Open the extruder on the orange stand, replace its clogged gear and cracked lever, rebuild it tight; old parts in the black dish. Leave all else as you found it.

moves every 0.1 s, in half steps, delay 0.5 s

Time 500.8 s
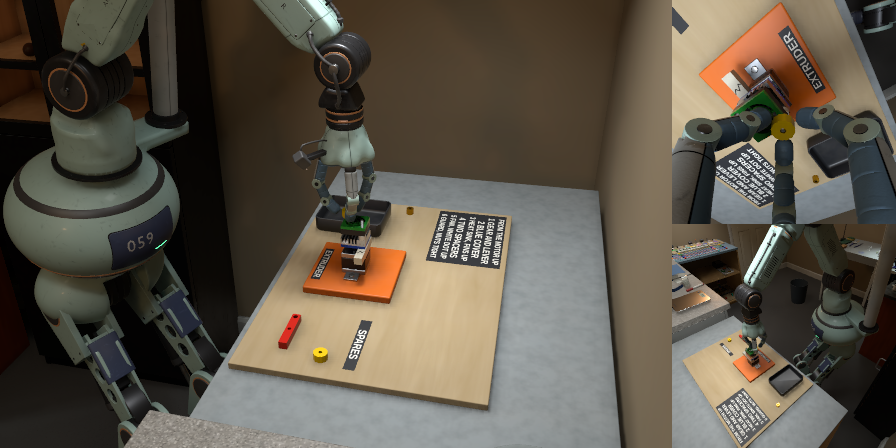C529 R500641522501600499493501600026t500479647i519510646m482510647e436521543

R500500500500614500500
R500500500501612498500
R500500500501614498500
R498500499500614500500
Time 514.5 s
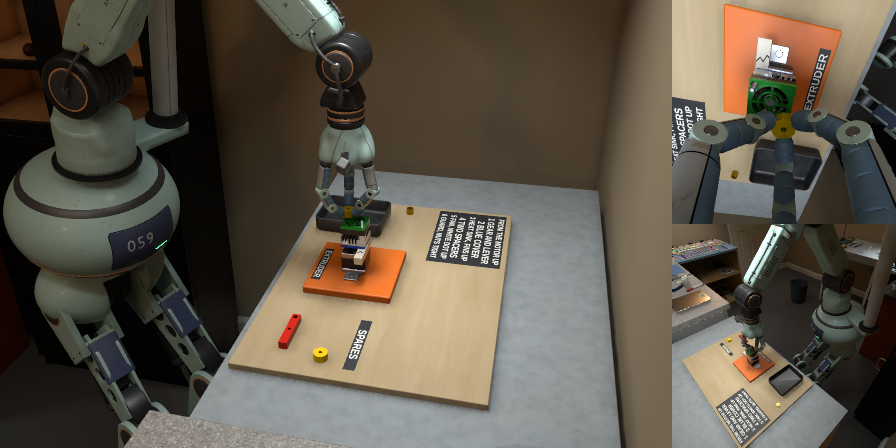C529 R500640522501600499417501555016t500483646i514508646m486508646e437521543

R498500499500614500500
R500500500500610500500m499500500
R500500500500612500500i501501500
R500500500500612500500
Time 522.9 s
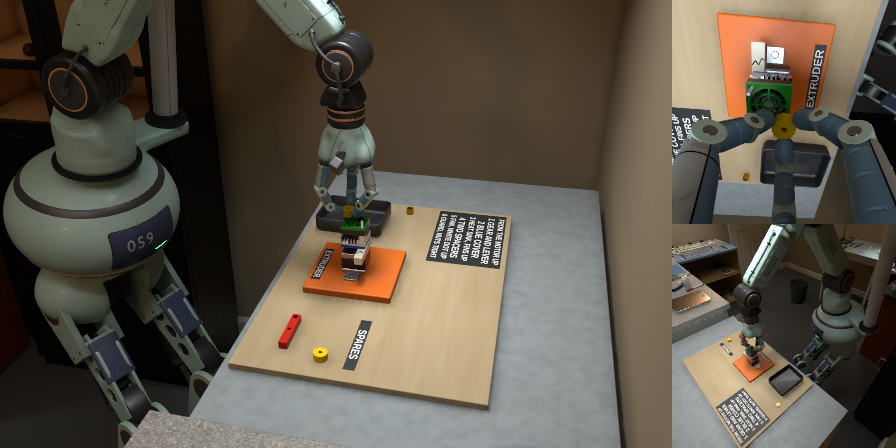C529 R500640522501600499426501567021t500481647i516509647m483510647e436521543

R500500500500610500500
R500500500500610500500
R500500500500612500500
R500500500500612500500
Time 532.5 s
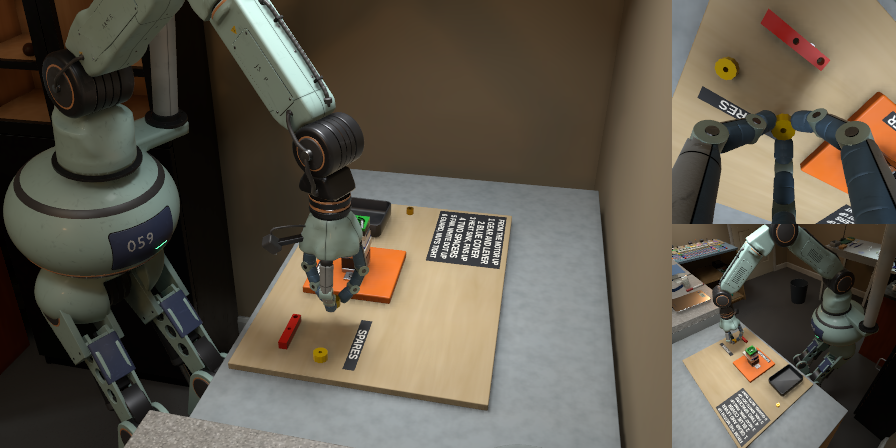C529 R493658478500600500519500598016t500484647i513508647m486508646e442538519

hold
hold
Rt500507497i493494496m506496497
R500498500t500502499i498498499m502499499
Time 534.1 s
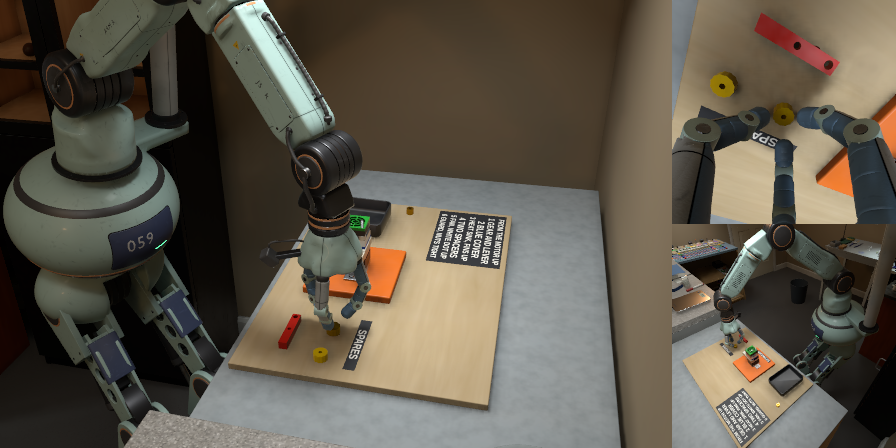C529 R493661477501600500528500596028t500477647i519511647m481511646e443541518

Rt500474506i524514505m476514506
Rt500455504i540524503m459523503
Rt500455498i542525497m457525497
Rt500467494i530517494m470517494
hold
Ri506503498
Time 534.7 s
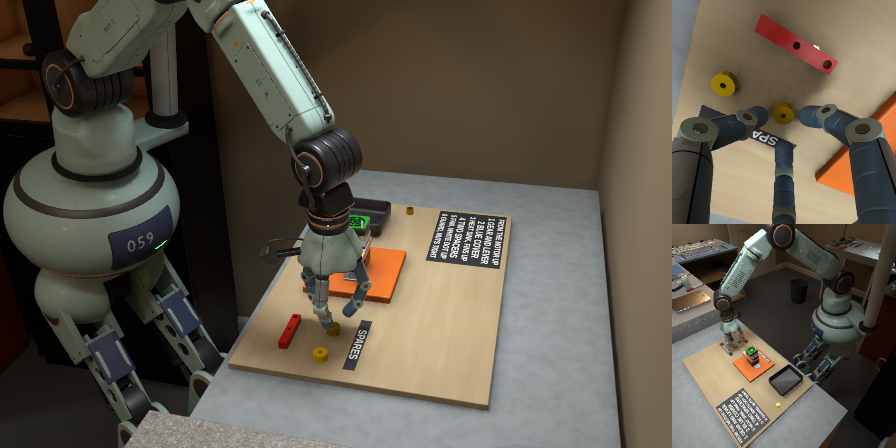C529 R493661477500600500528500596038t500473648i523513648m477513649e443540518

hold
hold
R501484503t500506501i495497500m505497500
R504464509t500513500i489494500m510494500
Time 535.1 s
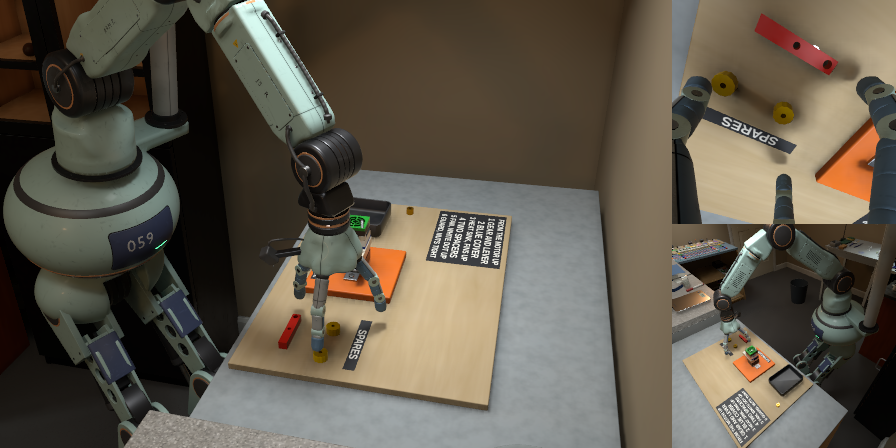C529 R493661477500600500528500596141t500422648i568539648m432539648e443540518

R506446528t500512500m509495500
R511436547t500508499i491495499m509495499
R515434566503498499500t500505499i491495499m509495499
R520438581t500505500i490494500m509495500
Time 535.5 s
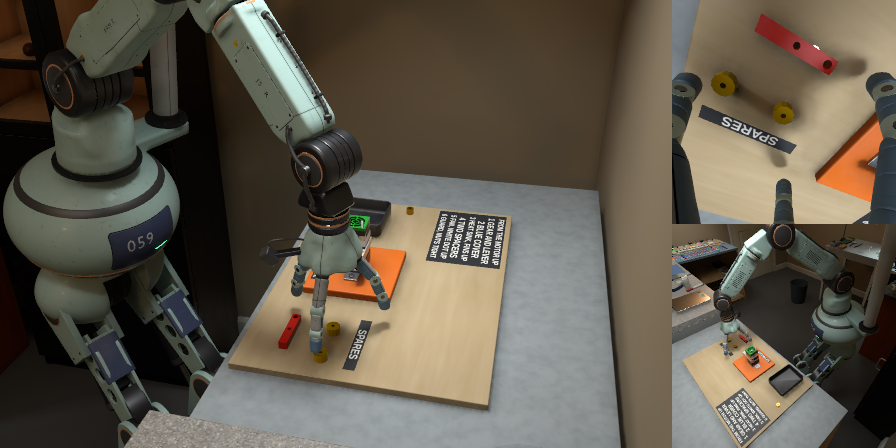C529 R493661477500600500528500596142t500418647i571541647m429541647e443540518

R521446591t500506500i489494500m510494500
R522454597503500499500t500507500i489494500m510494500
R521468591504498500500t500508500i490494500m510494500
R520482584t500508500i490494497m510494499
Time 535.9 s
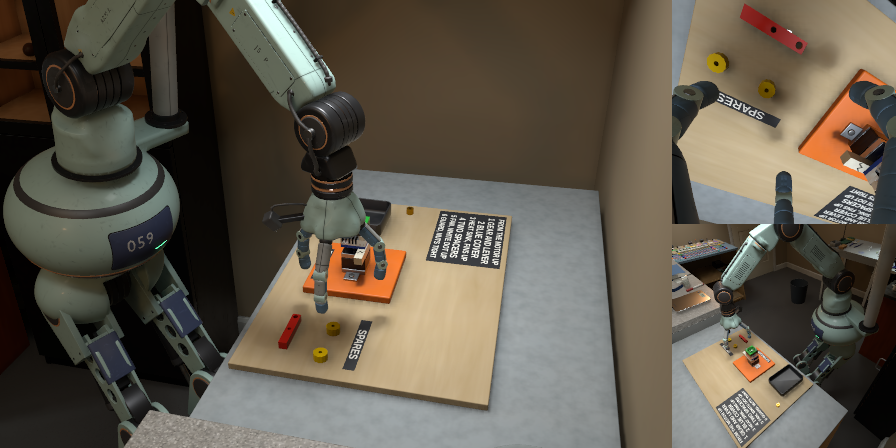C529 R495649484501600500527500596118t500432647i558533647m442533647e440533524

R514500561t500508500i490494493m510494494
R510512537503500499500t500508500i492495493m511494491
R505512515t500509500i495497494m505497494
Rt500512495i497498496m504498495
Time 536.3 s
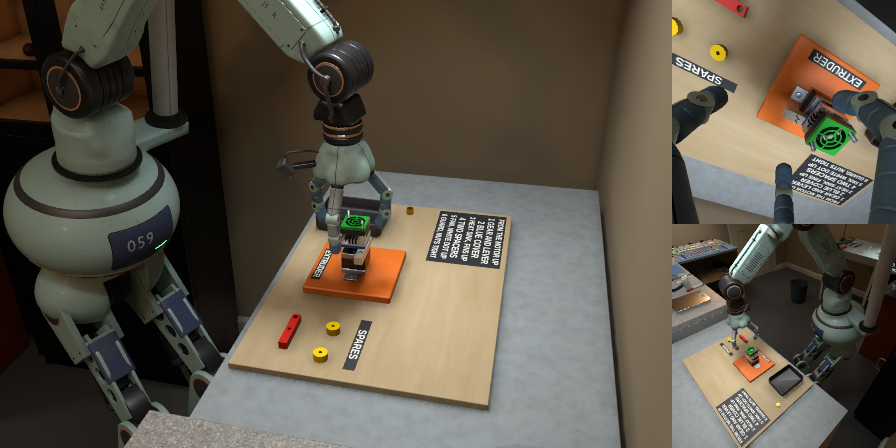C529 R500637505502600501527498596094t500440647i545526646m454526647e436524535

Rt500512491i498499497
R500500500t500507496i497498498m503498498
Rt500502502i494497497m506497497
R500502500t500501499i501500500m500500499
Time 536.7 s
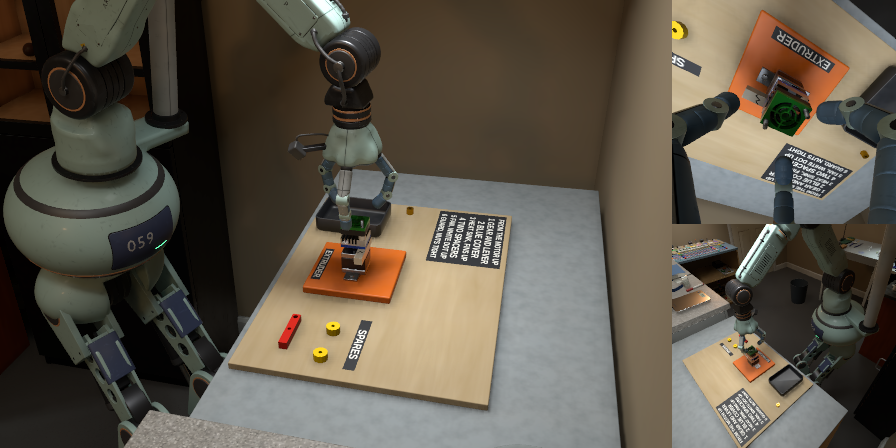C529 R502637516501600503526497597070t500449647i534519641m466519641e437523540

R499512502t500503497i499500500m500500499
R501522503t500504496i497498499m503498499
R501526503498498499500t500500498i502501501m498501501
R502524501t500499498
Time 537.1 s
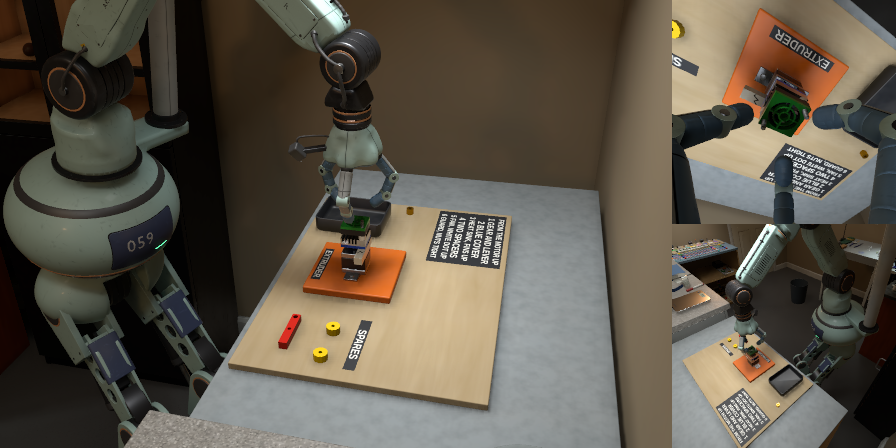C529 R503638517501600503526497596054t500463640i529517636m471517636e437523540

R500520500t500499498
R500518500
hold
R500504500t500500499
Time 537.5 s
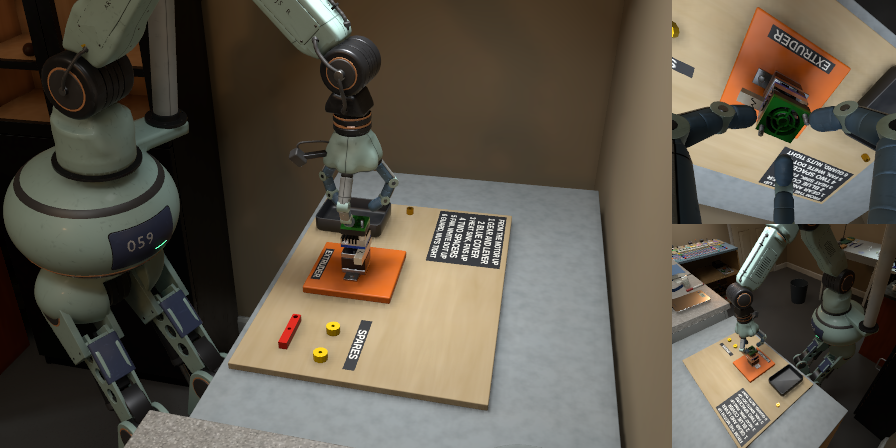C529 R503641517501600503526497597047t500466638i527515635m473515635e438524540

R500500500
hold
Rt500504498i495497496m505498496
Rt500512497i490494496m510494496
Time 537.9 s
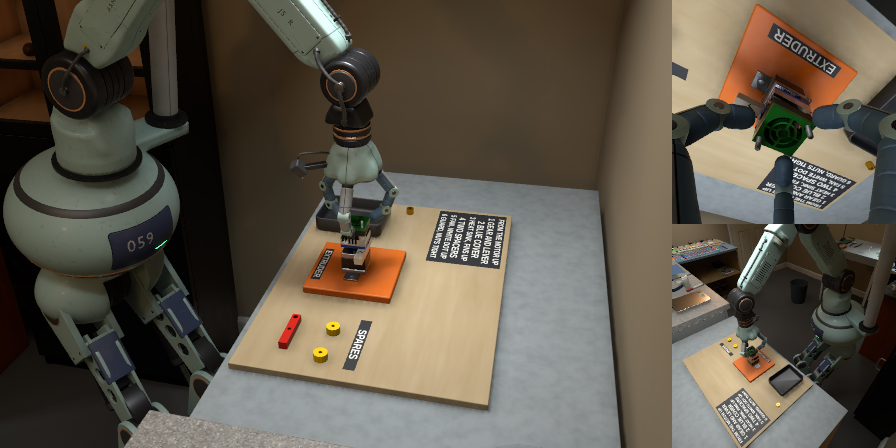C529 R503645517502600502525497597053t500465636i530517636m470517636e440526539

Rt500511498i490495497
Ri497499499m501499499
Rt500494502i494498497m506499497
Rt500498500i488494493m513495493
Rt500504497i483491489m518492490
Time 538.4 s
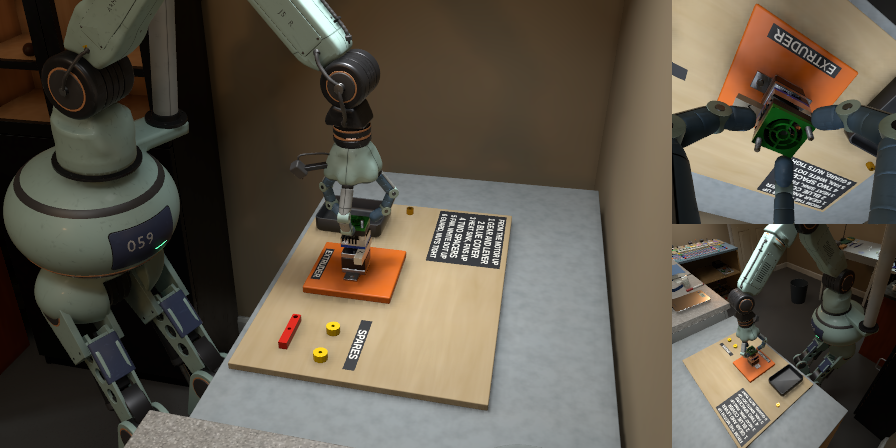C529 R503646517502600502525497597048t500468634i528516634m473516634e440526539

Rt500509495i481491488m519491488
Rt500507497
R500494500i480494489m519494489
R500488500
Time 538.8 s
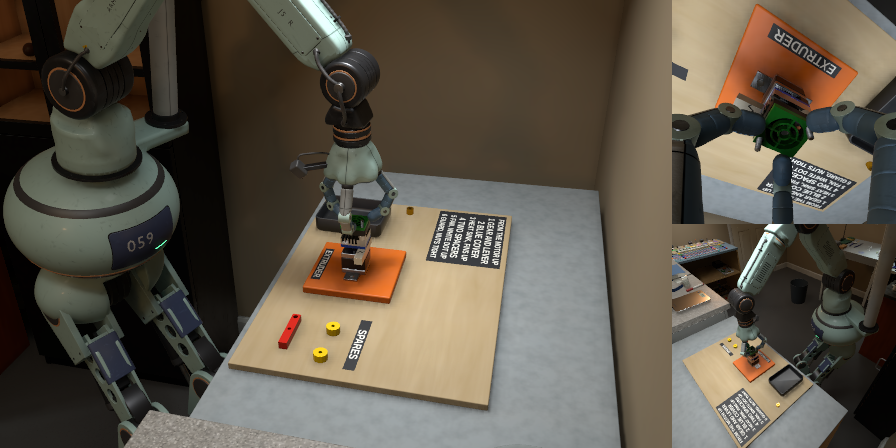C529 R503645517502600502525497597042t500472634i526513634m473513634e440526539

R500484500
R500480500
R500478500
R500478500i480495489m520495489
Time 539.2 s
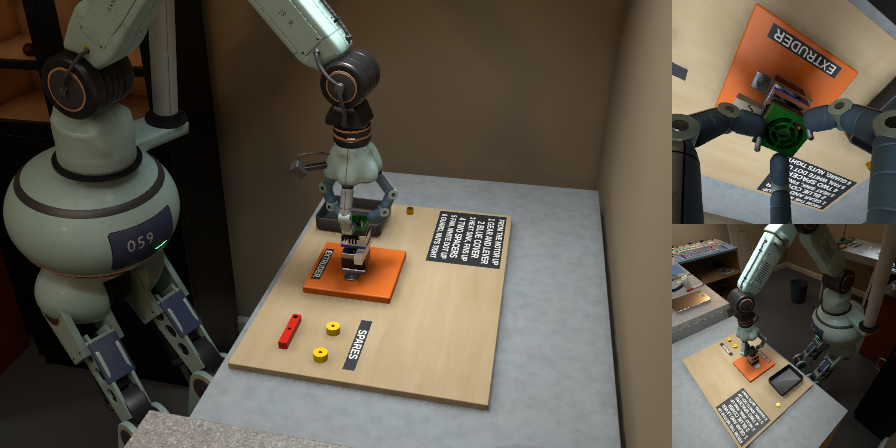C529 R503645517502600502525497597039t500474633i526511633m474510633e440526539

R500486500
hold
hold
R508488498
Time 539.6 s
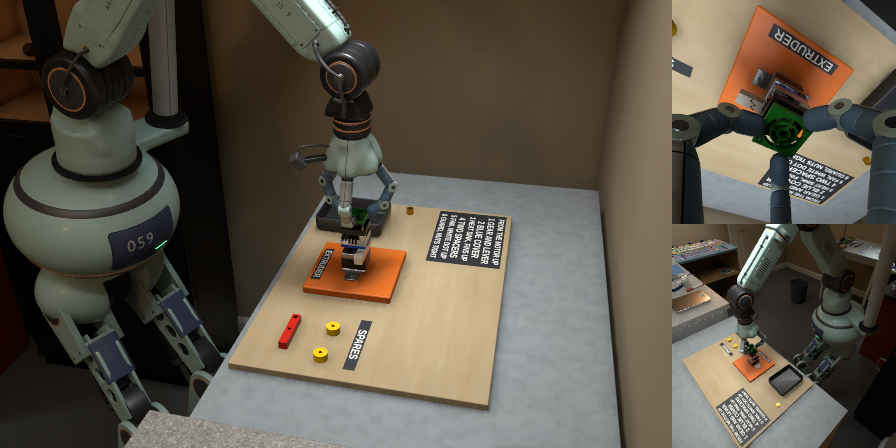C529 R503642517502600502525497597039t500474633i526511633m474510633e439524539

R519478496
R542482489
R568496482
R585516478
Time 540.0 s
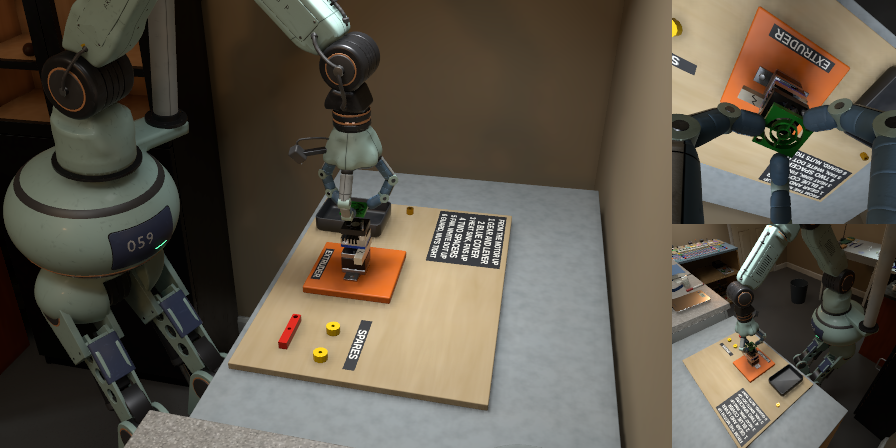C529 R503639517502600502525497597039t500474633i526511633m474511633e438523540

R590534477498500499500i479496489
R588550477m520496489
R579560479
R568576482498502496500m521496489
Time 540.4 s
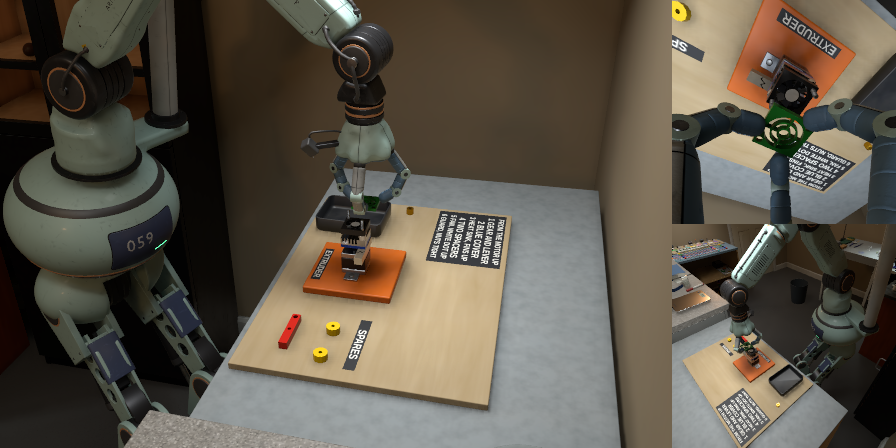C529 R510636515502600502525497597039t500474633i526511633m474511633e439524540

R556584486
R539582491
R523576493t500505498
R509558496
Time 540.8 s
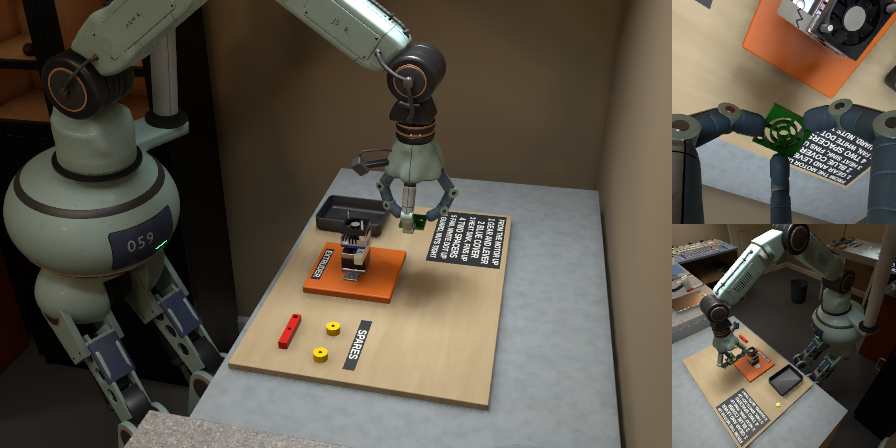C529 R529644510501600502525498597039t500474633i526511633m474511633e453539536

R503542499
R500528500
R500522500
R500512500
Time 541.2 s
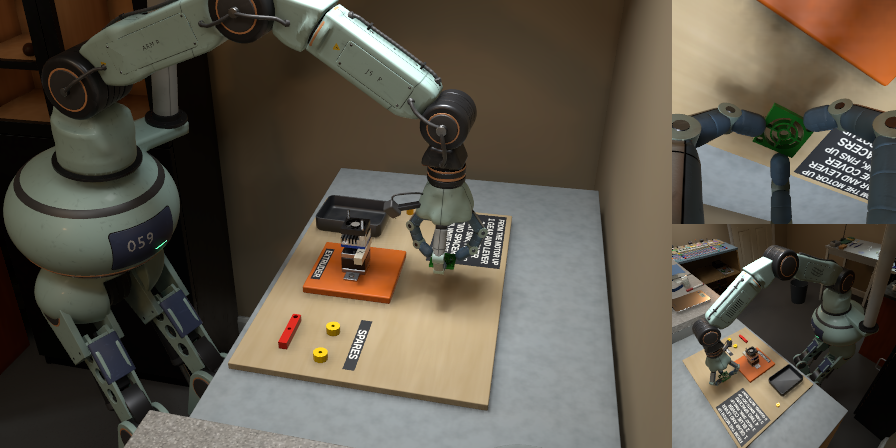C529 R539661508502600501526498597039t500474633i526511633m474511633e464558533

Rt500504498
Ri479496488m521496488
hold
Rt500503499i483497492m516496492
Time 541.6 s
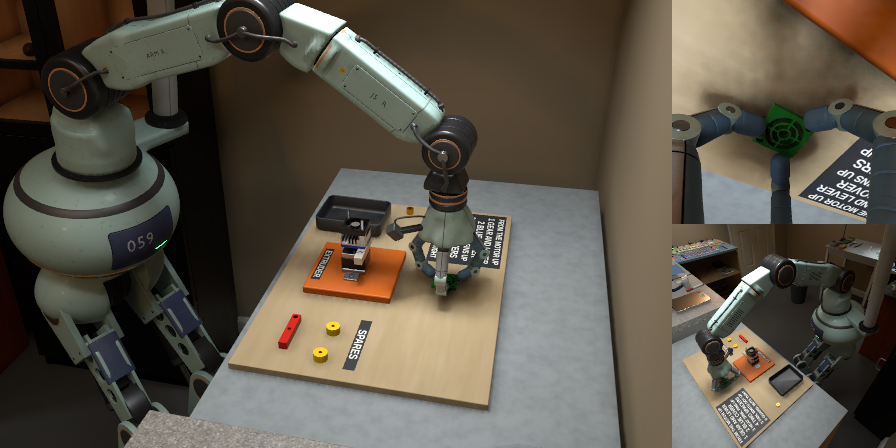C529 R540670507503600501526498597039t500475633i526511633m474511633e467565532

R500500500t500501500i494499498m506499498
Rt500499500i501500500m499501500
R500498500t500496500i503502500m497502500
R500496500t500494500i505503501m495503501
R500484500t500492503i505505503m495504503
R500466500i503504503m498504503
R492440502i500503502m500503502
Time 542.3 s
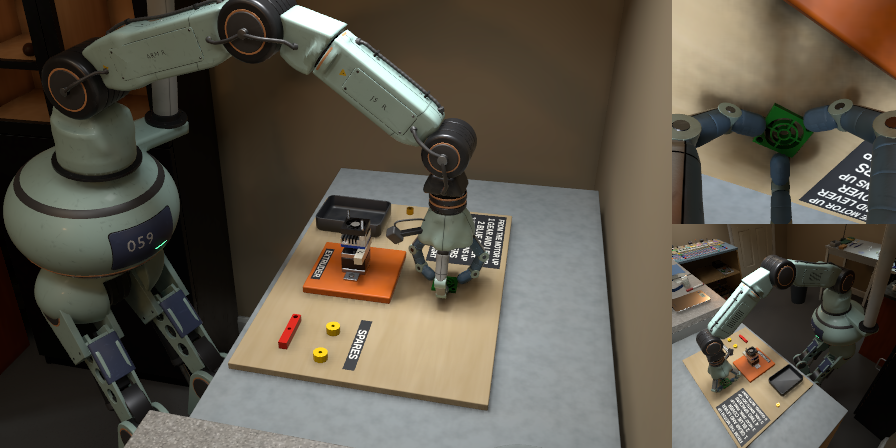C529 R540671507503600501526498597039t500474633i526511633m474511633e467566532

R481422504
R466414509i499501500m501501500
R447412513502500501500
R432416518
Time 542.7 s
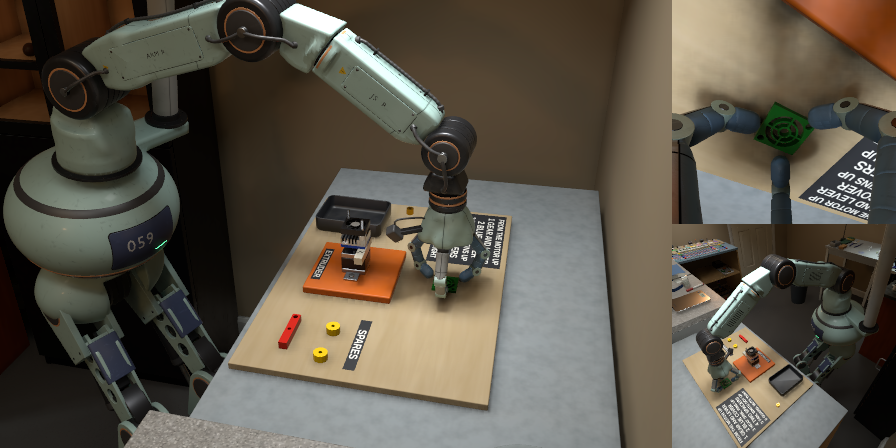C529 R540669507503600501526498597049t500469634i530514634m470514634e467565532

R423428520
R413438521503500502500
R408452522
R413474521
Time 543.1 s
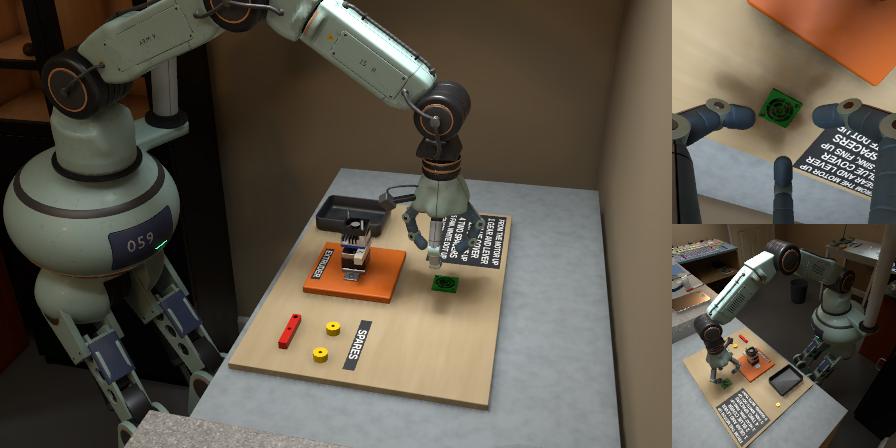C529 R536654508503600501526498597054t500465636i531517636m469517636e461552534

R424494518502500504500
R452514512
R477526507
R492520502
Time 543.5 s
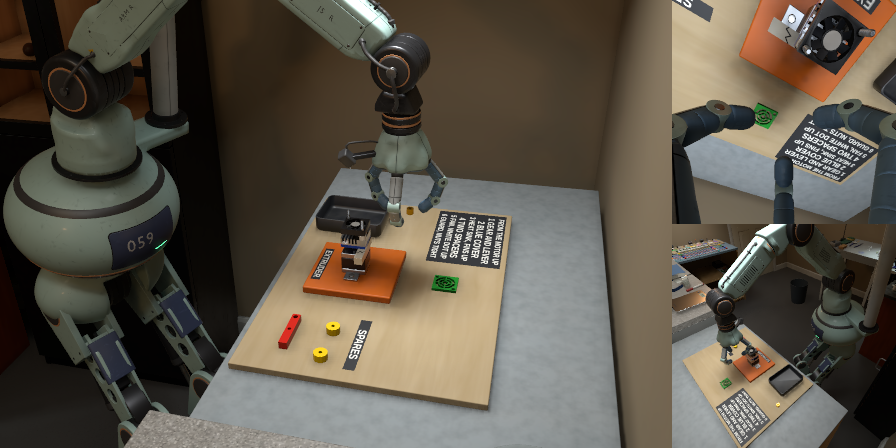C529 R520637513503600502526497597054t500465636i530517636m470517636e447532538

hold
hold
hold
R500516500500498500500
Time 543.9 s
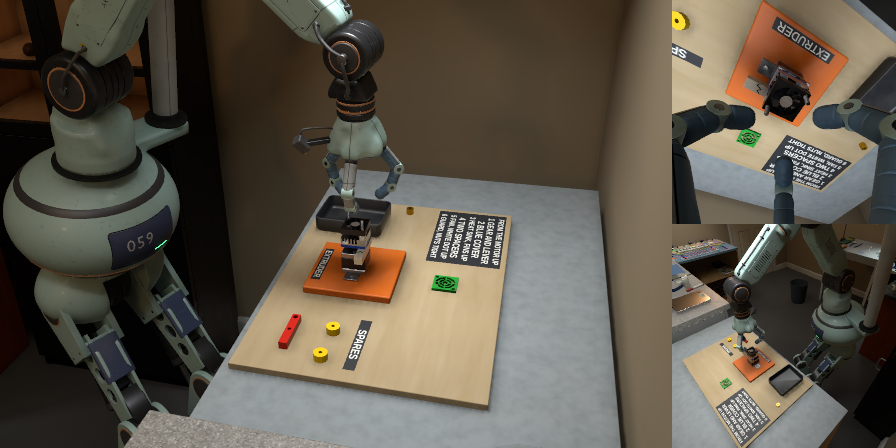C529 R504635517503600503526496596054t500465636i530517636m470517636e436522540

R500532500
R500536500
R500532500
R500528500
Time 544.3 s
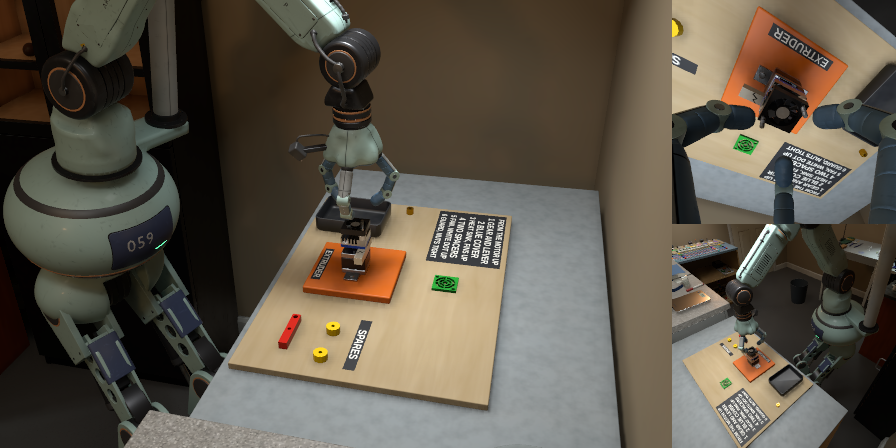C529 R503638517502600503526496596054t500465636i530517636m470517636e437523540

R500522500
R500512500
hold
hold
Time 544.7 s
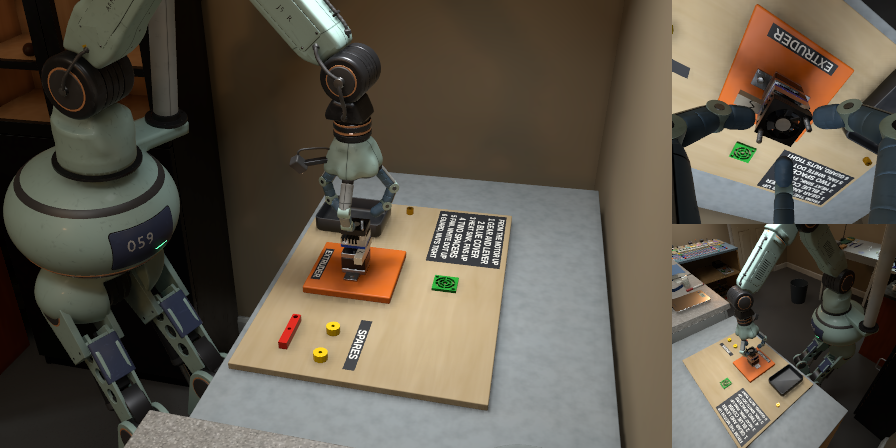C529 R503644517502600503525496597054t500465636i530517636m470517636e439525539

hold
Rt500512496i490494496m510494496
hold
Ri491495497m509495497
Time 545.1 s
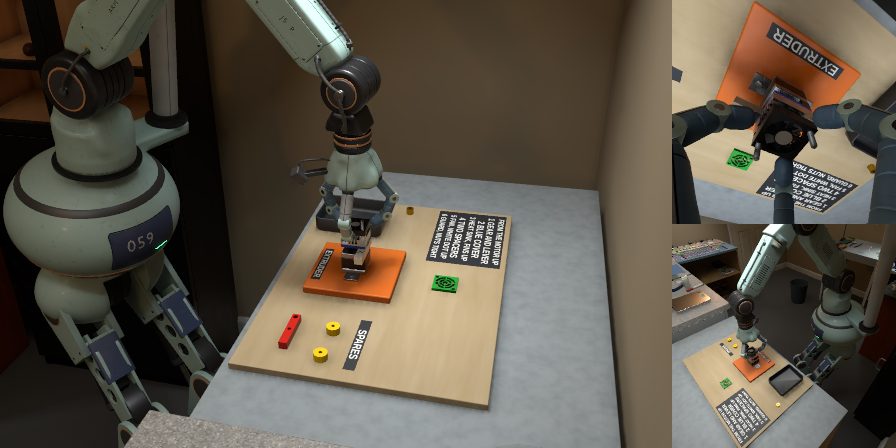C529 R503648517502600503525496597054t500465636i530517636m470517636e442527538

Rt500495501i499500499m501501499
Rt500500499i492496496m508497496
Rt500507496i486493492m514493492
R500496500t500510496i484492492m516492492
R498488499t500507497
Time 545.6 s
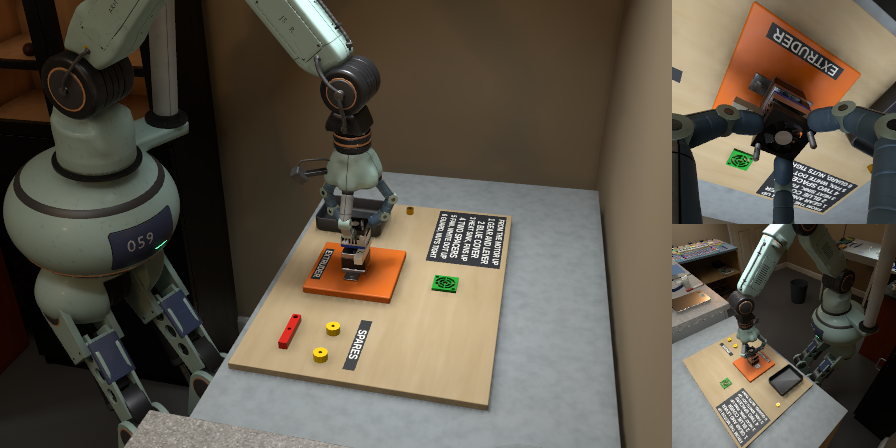C529 R503648517502600503525496597042t500473634i527515635m474514635e442527538

R498480499t500506498i484493492
R500472500i484494492m516494492
R500468500
R500468500m516495492
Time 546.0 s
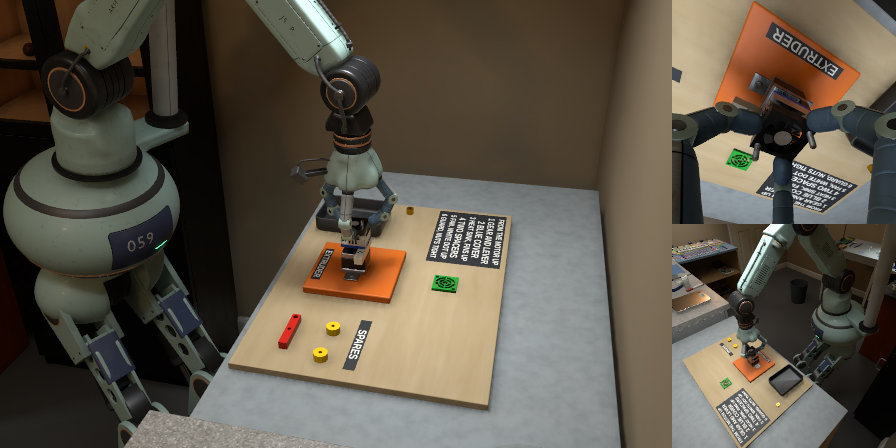C529 R503648517502600503525496597042t500473633i526514634m474513634e442527538

R500478500
R500490500m517495492
Ri484495492
Rm517496492
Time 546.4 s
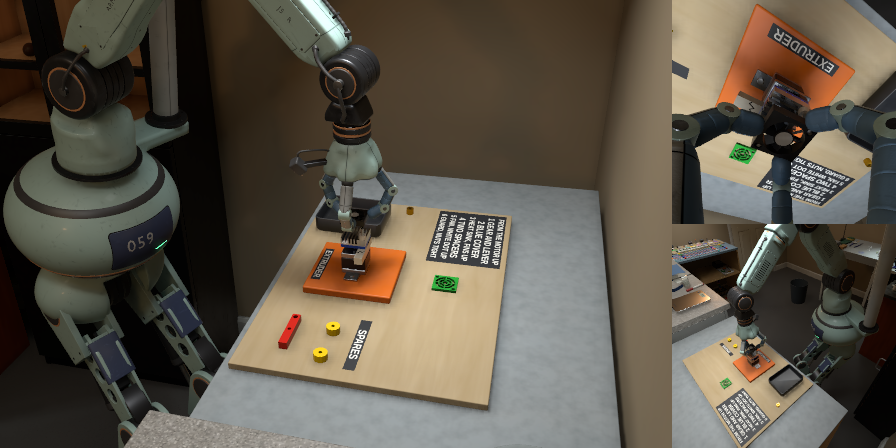C529 R503643517502600503525496597040t500474633i526513634m474512634e440525539

hold
R502492497i483495492
R504480490
R511478476
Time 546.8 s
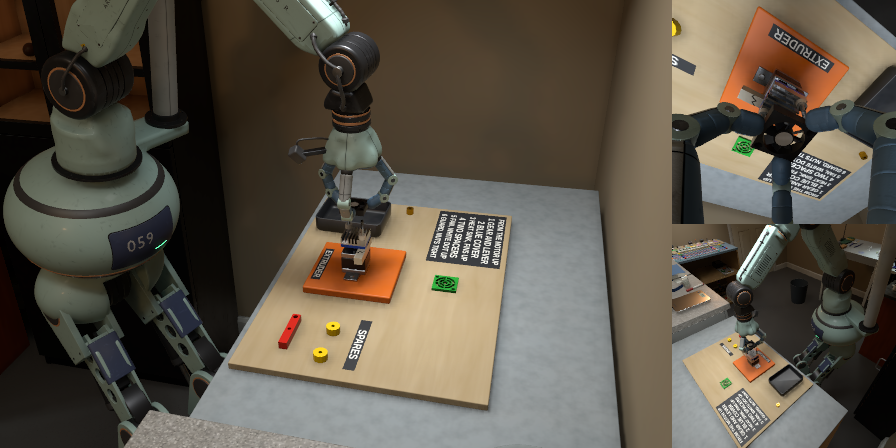C529 R503639517502600503525496597040t500474633i526513634m474512634e437523540

R520486453
R528504433
R535526418m517496492
R537544415i483496491
R535558418
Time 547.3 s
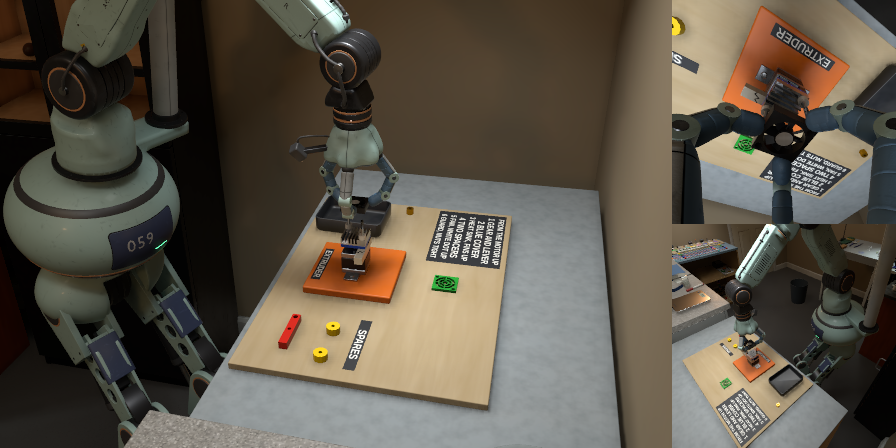C529 R503637516502600503525496597040t500474633i526513634m474513634e437523540

R532568423t500505498i482496491m518496491
R528578433
R521582447
R515582462m518497491
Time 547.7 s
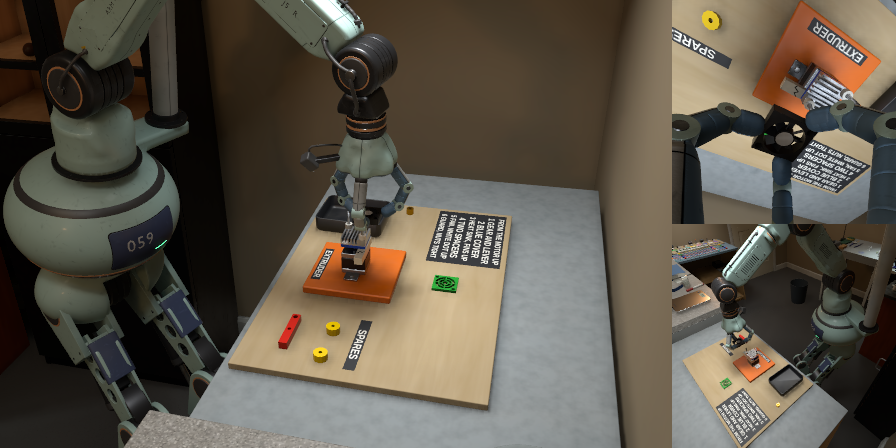C529 R509637502502600504525496597040t500474633i526513634m474513634e442529533

R511568479498500499500t500504498
R506552490
R502536497t500504499
R500526500
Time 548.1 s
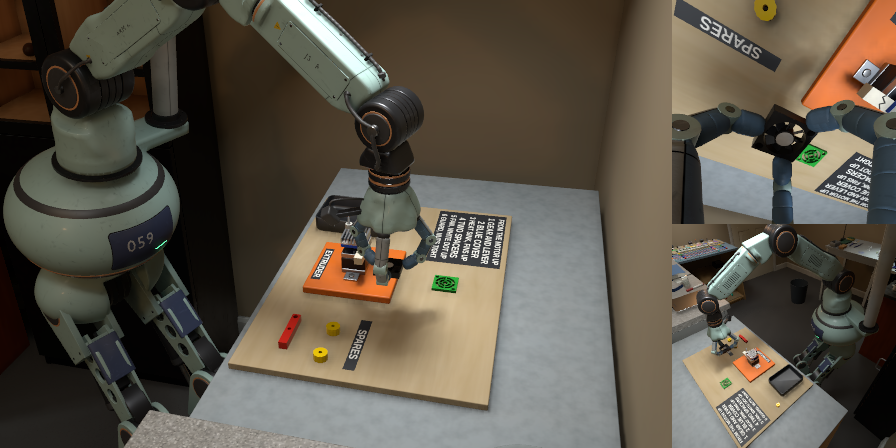C529 R516652485501600504525496597040t500474633i526513634m474513634e451546523

R500518500
Ri481496491m519497491
hold
hold
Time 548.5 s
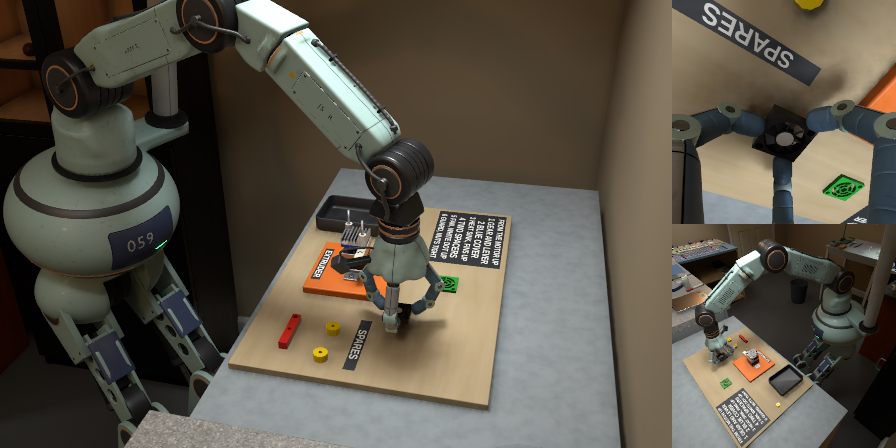C529 R518667479501600504525496597040t500474633i527513634m474513634e456558518

Rt500503499i486495494m513495494
Rt500501500i495499498m505499498
R500498500t500499500i501501500m499501500
Rt500497500i503502500m497502500
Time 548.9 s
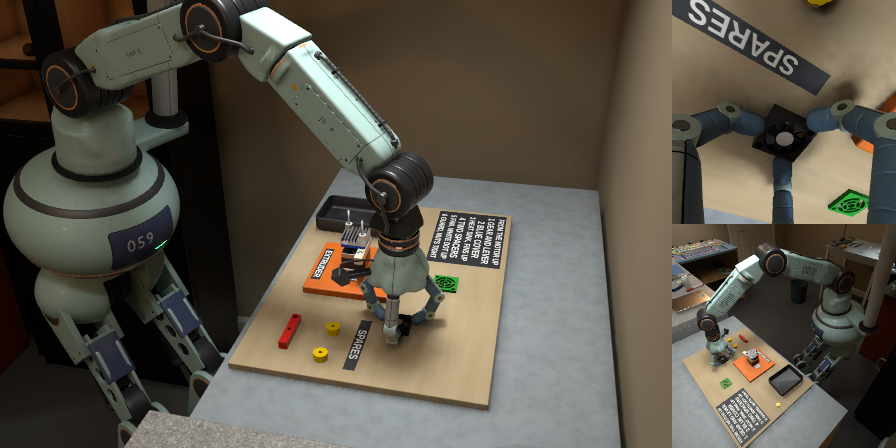C529 R519671479502600503525496597040t500474633i527513634m474513634e457561517

Rt500495500i504502501m495502501
Rt500493501i504503503m495503503
Rt500495501i502502502m498502502
Rt500498500i500501500
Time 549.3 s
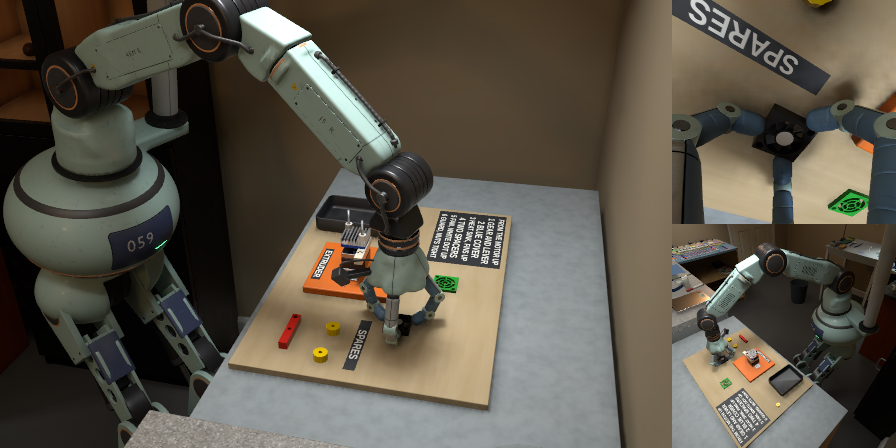C529 R519671479502600503525496597041t500474634i527514634m474514634e457561517

Rm501501500
Rt500499500i499501499m502501499
R499498502t500499501
R500486500
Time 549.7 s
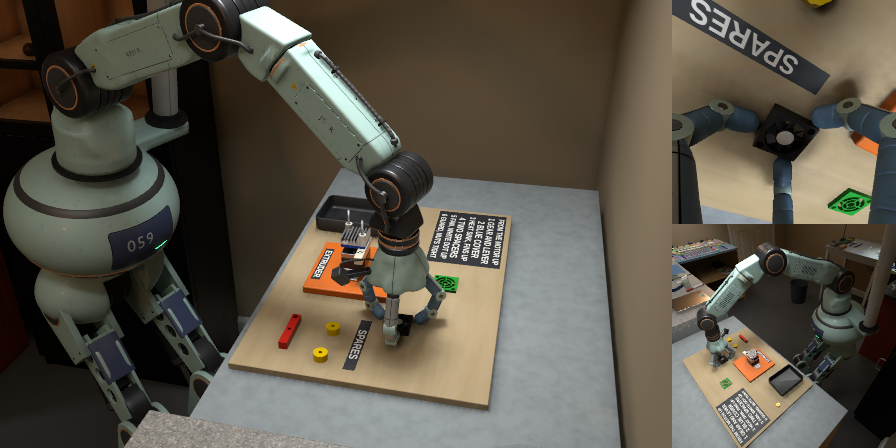C529 R519671479502600503525496597052t500467634i531516636m469516636e457560517

R500470500
R497450505500498500500
R493434515500494500500m500499500
R488424530499490502500
R483422546497488501500
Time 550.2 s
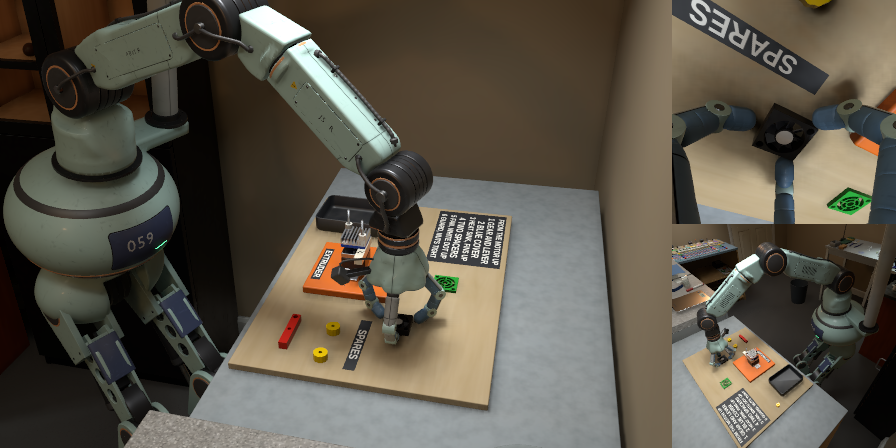C529 R518670479502600503525496597053t500466635i530517635m470518635e457560517

R478426557497486501500
R473434566497484501500
R472442574499484502500
R471452576499486502500
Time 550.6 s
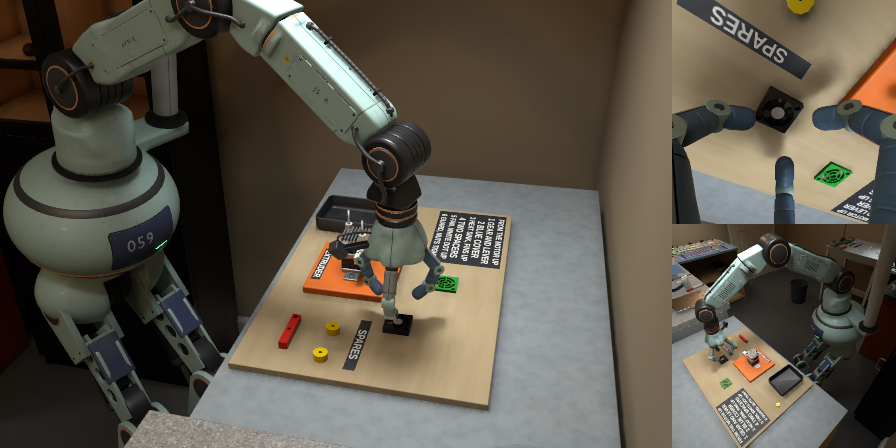C529 R517658482502600503522497597053t500466635i530517635m471517635e454553519

R470466573499486502500
R473484566499488502500
R483504546499490502500
R492516523
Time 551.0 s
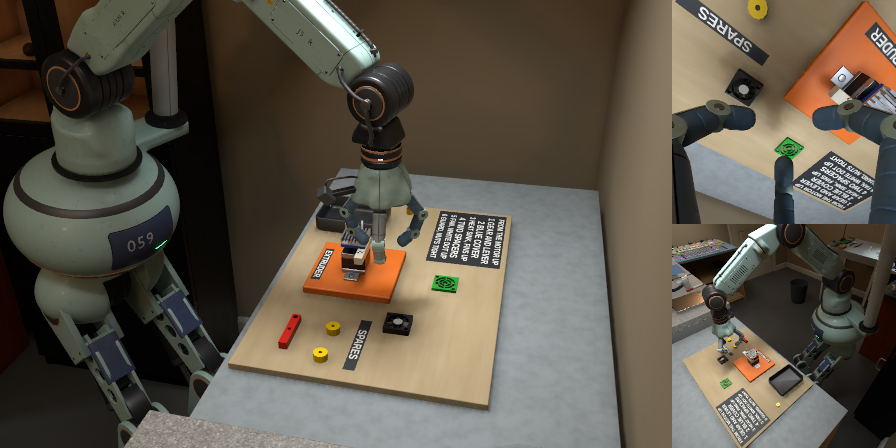C529 R512642495502600500511499599053t500466635i530517635m470517635e447536529

R496514510
hold
R500500500500498500500
hold
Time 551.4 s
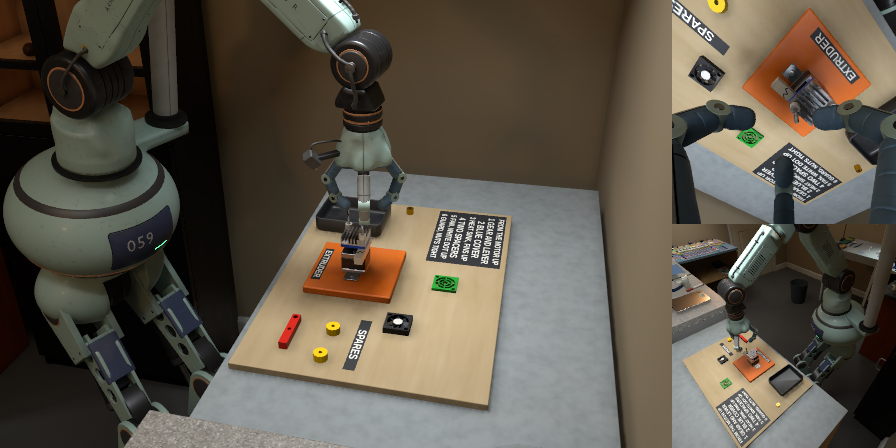C529 R506637510501600499501501600052t500466635i530517635m470517635e439525538

hold
R500506500t500505498i495497498m505497498
R500514500t500512497i490494497m510494497
R500520500502502501500t500511498i490494498
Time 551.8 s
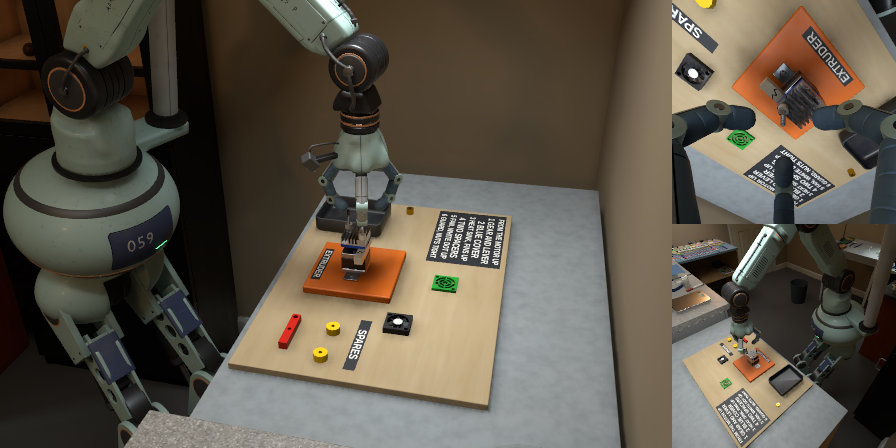C529 R505639512501600499500501600052t500466635i530517635m470517635e440525539

R500526500i494497499
R503528499i495497500m505497500
R500528500501500498500t500504499i498499499m501499499
R500522500t500507497i494496496m506497496
